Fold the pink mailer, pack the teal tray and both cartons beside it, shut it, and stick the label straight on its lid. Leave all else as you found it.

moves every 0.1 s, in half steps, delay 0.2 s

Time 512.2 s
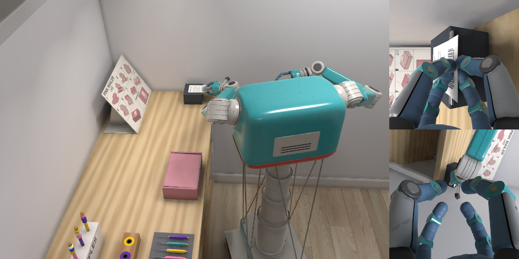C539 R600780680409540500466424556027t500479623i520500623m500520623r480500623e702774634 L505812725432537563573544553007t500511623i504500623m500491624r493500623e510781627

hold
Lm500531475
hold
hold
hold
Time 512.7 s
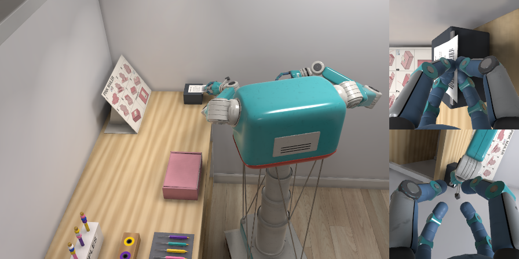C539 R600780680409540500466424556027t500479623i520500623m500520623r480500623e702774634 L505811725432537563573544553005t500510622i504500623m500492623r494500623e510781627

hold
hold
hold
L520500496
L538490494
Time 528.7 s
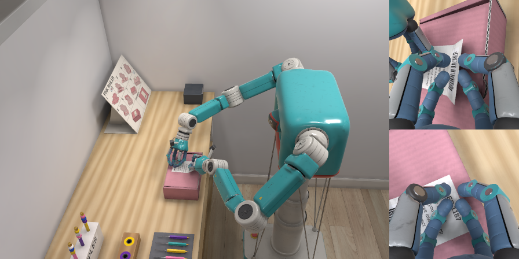C539 R461809564467577446467544584012t500486623i515500623m500511621r488500622e535768638 L486806563453555569585504553022t500518623i516500623m500483623r485500622e536772458

Rm500524507 Lt500495499
Rm500525507r478500507 Lt500496499r495500502
Rm500525507r477500507 Lt500497500i499500500m500501500
Rm500525507 Lr496500502
Rm500525507r477500506 Lt500499500
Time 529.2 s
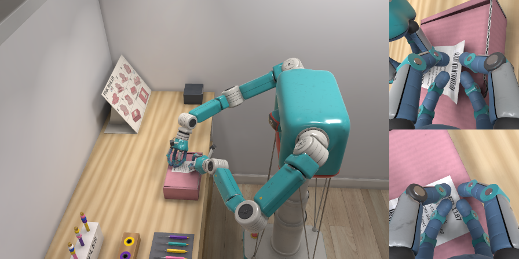C539 R461808564466577446467544584014t500486623i515500623m500513622r487500623e535768638 L486805563453555569584505553020t500517623i517500623m500483623r483500623e536772458

Rm500526507 Lr497500501
Rr477500506
Rm500526506 Lr498500501
hold
R502526504r477500506 L500504496500500498500r499500501
Rm500526506 L505506495499500494500
L510508497499500490500
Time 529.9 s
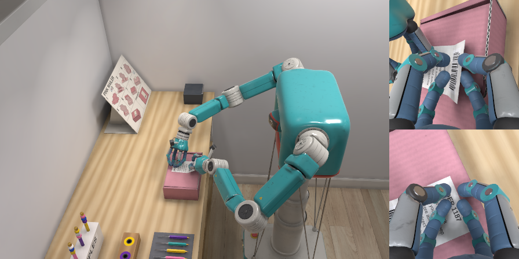C539 R461808564466577446467544584015t500486623i515500623m500514623r486500623e535767638 L486805563453555569584505553018t500515623i516500623m500484623r483500624e536772458

R501526506m500526506r477500505 L512508497499500488500
L514508498499500488500r495500501
L514506498499500488500r493500501
L510506497499500490500r492500502
L506502497499500492500
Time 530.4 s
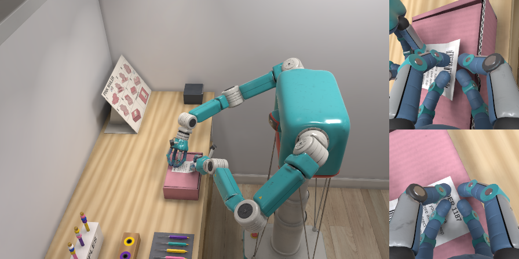C539 R461808564466577446467544584015t500486623i515500623m500514623r485500623e535767638 L488806562458559569585499553018t500515623i516500623m500484623r488500622e535770458

L510502499499500490500r494500502
Rm500527506 L510502499499500492500
hold
hold
L498496500r492500503
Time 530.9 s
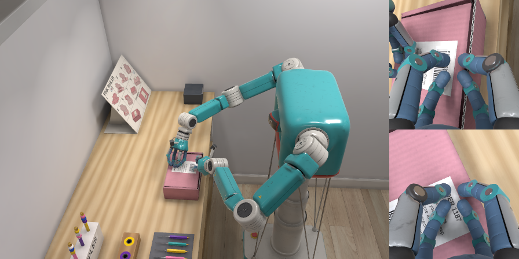C539 R461808564466577446467544584015t500486623i515500623m500514623r485500623e535767638 L491807562463563568584493553018t500515623i516500623m500484623r486500622e535768457

Rr478500506 L494488497
L497474488500500500500
L503460477500500504500
L513456456503500508500r502500499e520468451
L520458433503500512500r505500498
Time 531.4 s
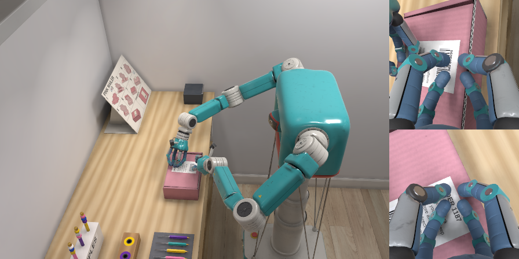C539 R461808564466577446467544584015t500486623i515500623m500514623r485500623e535767638 L490805560463563568584492553018t500515623i516500623m500484623r480500625e534766456

L523460423502502516500r505500498
L523460425502502516500
L521466437501500512500
L514474452501500510500r501500500
L505486473
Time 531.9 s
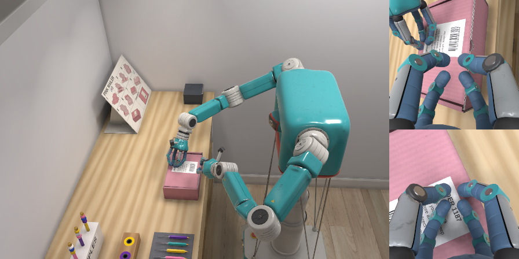C539 R461808564466577446467544584015t500486623i515500623m500514623r485500623e535768638 L496793543456557569585502553018t500515623i516500623m500484623r483500623e546756439

Rm500528506 L499496492
R501526506
hold
Rr479500506
hold
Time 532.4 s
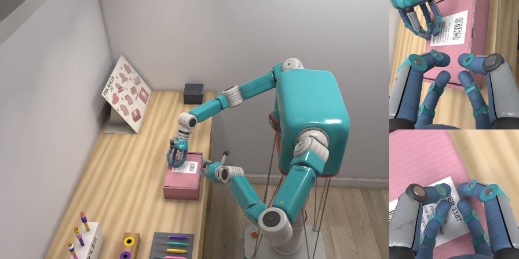C539 R461808564466577446467544584015t500486623i515500623m500514623r485500623e535768638 L498790537453555570585505553018t500515623i516500623m500484623r484500623e551752433

L496500500
L494500501
L494500499
hold
hold
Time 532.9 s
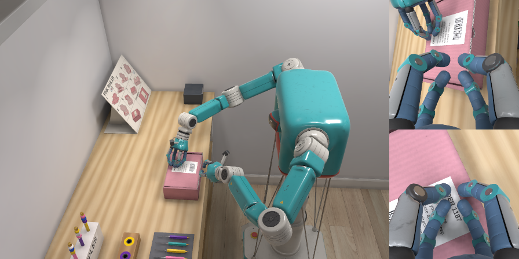C539 R461808563466577446467544584016t500486623i515500623m500515623r485500623e535768638 L498790537453555570585505553018t500515623i516500623m500484623r484500623e551752433

R509508509504500496500
R517494510505498493500m500527505
R533498508r483500504
R545510503m500517502r489500501
R534524502m500510502r495500500
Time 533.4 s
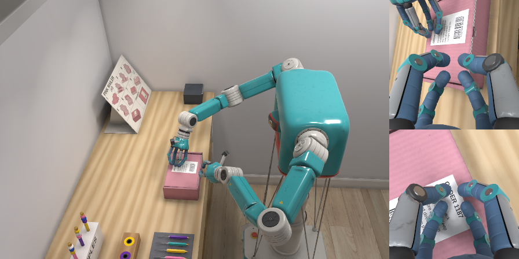C539 R463806564468579447467543584024t500486623i515500623m500523626r477500627e535767640 L497790536454555570585505553018t500515623i516500623m500484623r484500623e551752433

R518534500502500496500m500506501r499500499
R510538501m500504502r501500500
R506542501m500503502r502500500 L498500500
R504540502m500503502r502500500
Rm500504503r501500500
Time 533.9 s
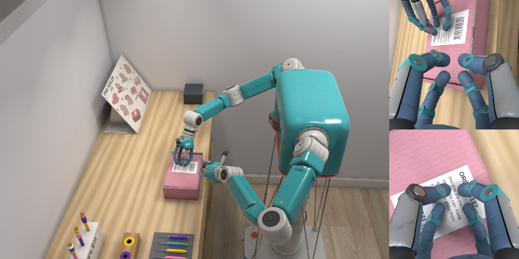C539 R469807564468578447466543584025t500486623i515500623m500524625r476500625e537770643 L498790536453555569585505553018t500515623i516500623m500484623r484500623e551752433

Rm500507503r499500501
Rm500508504
R504528498r497500502
Rm500510505
R506524497r496500503
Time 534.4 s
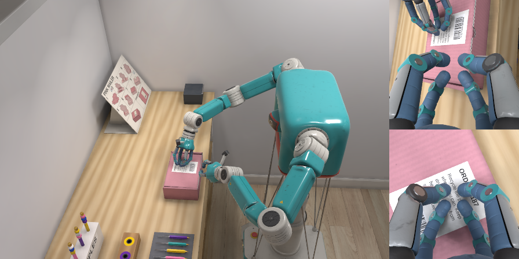C539 R469808565468579447467543584015t500486623i515500623m500514622r485500623e537771643 L498790537454555569585505553018t500515623i516500623m500484623r484500623e551752433

R508506497m500512505r495500503
R515488494
R534490494
R544500497r500500499e511514523
R532514498m500504501r503500498e510512515
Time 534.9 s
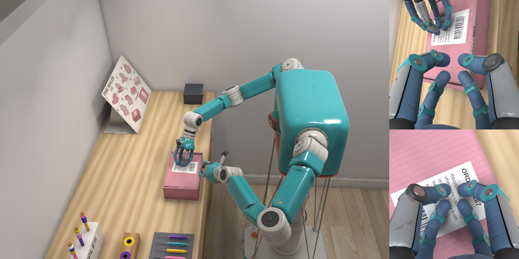C539 R470807564469580448467543584018t500486623i515500623m500517625r483500625e537771644 L497790536454555570585505553018t500515623i516500623m500484623r484500623e551752433

R514524498m500503501
R506528499m500503501
R504528500
R504526500
hold
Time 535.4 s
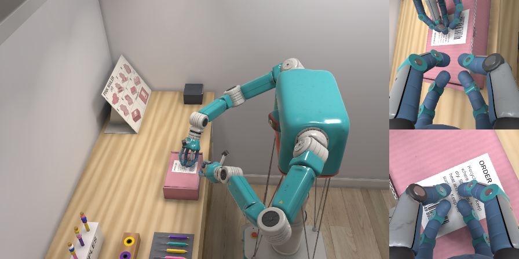C539 R475809564468579447467543584014t500486623i515500623m500513623r486500623e539773647 L497790537454555569585505553018t500515623i516500623m500484623r484500623e551752433

Rm500512505r496500502
Rm500513505
Rr495500503
Rm500514506r494500503
R504520500m500515506
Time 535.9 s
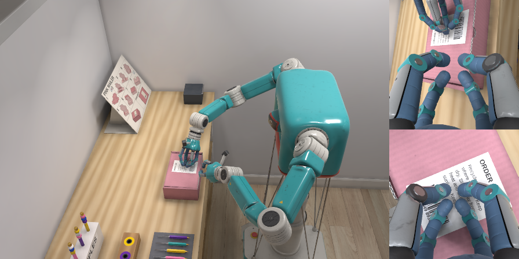C539 R476809564468579447467543584012t500486623i515500623m500511621r488500621e539774647 L497790537454555569585505553018t500515623i516500623m500484623r484500623e551752433

R508502497m500516506r493500504
R516484496m500517506r492500504
R532486496
R542500497r500500499
R532514498m500505501r503500498
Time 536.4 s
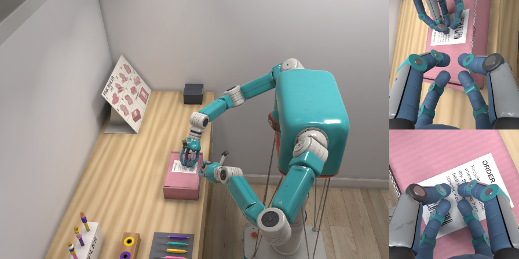C539 R477808563470580448467543584019t500486623i515500623m500518625r483500625e539773647 L497790536454555570585505553018t500515623i516500623m500484623r484500623e551752433

R514524500m500503501
R506528499m500504502r502500499
R506530497m500506503
R506528497m500508504
Rr499500501
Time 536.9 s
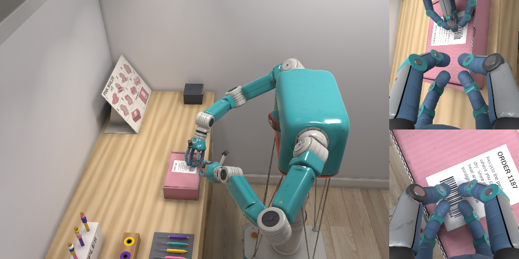C539 R482809563468579447467543584016t500486623i515500623m500515623r485500623e541776650 L497790537454555569585505553018t500515623i516500623m500484623r484500623e551752433

Rm500512505
Rm500513505r497500502
Rm500514506r495500503
Rm500515506
Rm500516506r494500503
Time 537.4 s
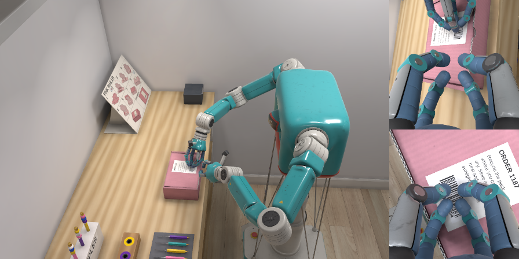C539 R482809563468579447467543584012t500486623i515500623m500511621r489500621e542777649 L497790537454555569585505553018t500515623i516500623m500484623r484500623e551752433

Rm500517506r493500503 Le506520503
Rm500518506 L500498500e517546504
Rr492500504 L500500500e521558508
Rm500519506r491500504 L500500500e523564511
Rm500520507 Le524566517
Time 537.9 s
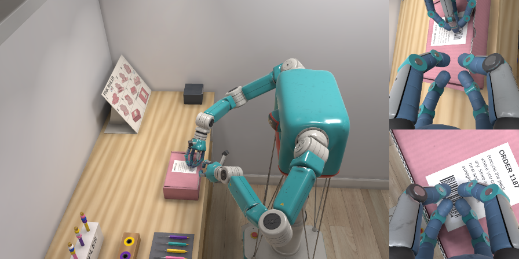C539 R482809563468579447467543584012t500486623i515500623m500511622r489500622e542777649 L498790537454555569585505553018t500515623i516500623m500484623r484500623e553756434

Rm500521507r490500504 Le525568521
Rr489500505 L498498502e524570529
Rm500522507r488500505 Le524572535
Rm500523507 Le522556532
Rm500524507r487500505 L500500500
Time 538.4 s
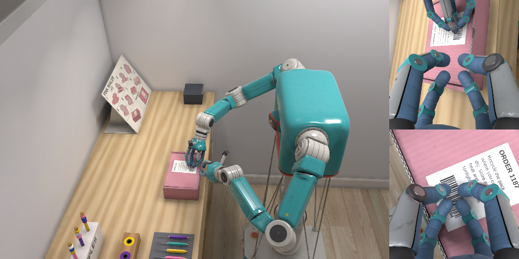C539 R482809563468579447467543584012t500486623i515500623m500511622r489500622e541777649 L497790537453555569585505553018t500515623i516500623m500484623r484500623e559774439

Rr486500505
Rm500525507
Rr485500505
R504522498t500498500i501500500m500527507r484500505 L500498498t500502500i502500500m500498500r498500500
R504504498t500490500i509500500m500537504r474500503 L504492485t500511500i510500500m500490500r490500500
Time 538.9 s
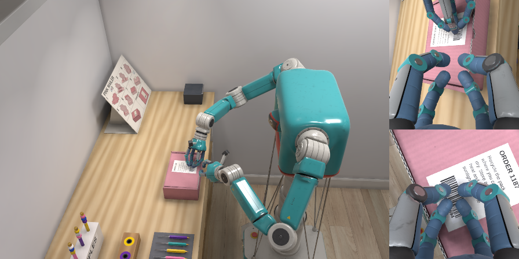C539 R483809563468579447467543584013t500486623i515500623m500512622r488500622e542776649 L498790537453555569585505553018t500515623i516500623m500484623r484500623e562782443

R504476500t500482500i518500500m500548501r463500501 L510482467t500519500i519500500m500482500r482500500
R506450515t500476500i524500500m500556494r455500496e488478520 L518470448t500524500i525500500m500475500r476500500
R514434533t500474499i528500500m500554487r466500494e490474537 L525464437t500526500i528500500m500472500r473500500
R526434551t500474500i528500500m500525493r483500498 L528462434t500524500i526500500m500474500r474500500
R536450566m500497501r497500501 L528462434e557444453
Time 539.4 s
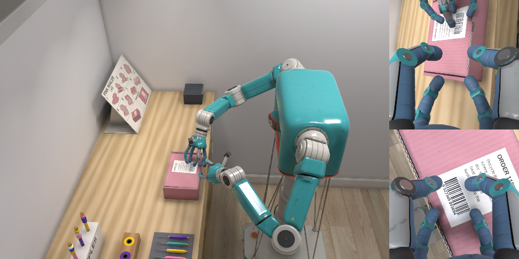C539 R483804564470580448468543584067t500469624i529500623m500549625r456500624e540774651 L500787530453555569585505553051t500533623i531500623m500469623r469500623e566777437

R541460574t500491500m500484506r503500502 L524468445e552452464
R541462576m500484505 L517474460e539462475
R539462576 L511484475
R539462576
R541464576
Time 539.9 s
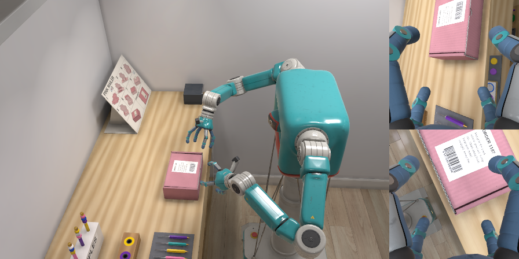C539 R493790582469579447468543584105t500444624i556500623m500562622r442500623e544771669 L506778514453555569585505553100t500557623i556500623m500444623r444500624e580763425

R539462576
R534466564
R528474551
R518484530
R507492511
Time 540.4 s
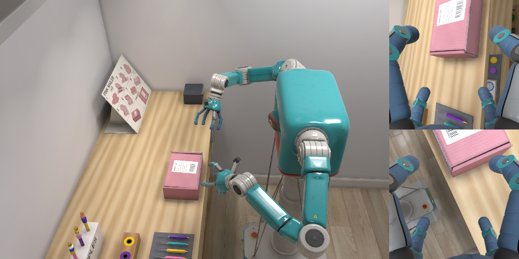C539 R503780602469579447468543584101t500443623i557500623m500557623r443500623e555767686 L507777512453555569585505553100t500557623i557500623m500443623r443500623e581762424

hold
hold
hold
hold
L502498500
L506496499
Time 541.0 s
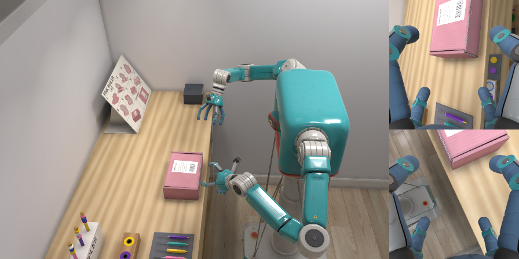C539 R505778606470579447468543584101t500443623i557500623m500557623r443500623e557765690 L507777512453555569585505553100t500557623i557500623m500443623r443500623e581762424

hold
hold
hold
hold
hold
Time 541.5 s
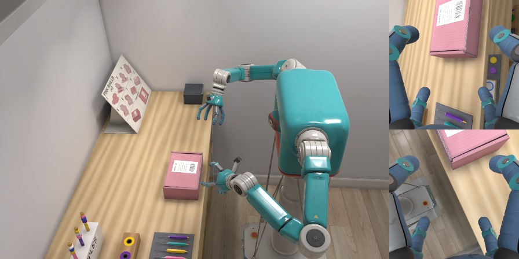C539 R505778606470579447468543584101t500443623i557500623m500557623r443500623e557765690 L507777512453555569585505553100t500557623i557500623m500443623r443500623e581761424

hold
hold
hold
hold
hold
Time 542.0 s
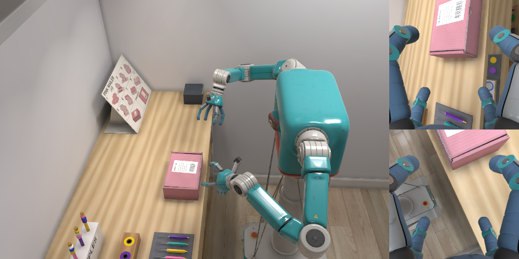C539 R505778606470579447468543584101t500443623i557500623m500557623r443500623e557765690 L507777512453555569585505553100t500557623i557500623m500443623r443500623e581761424

done
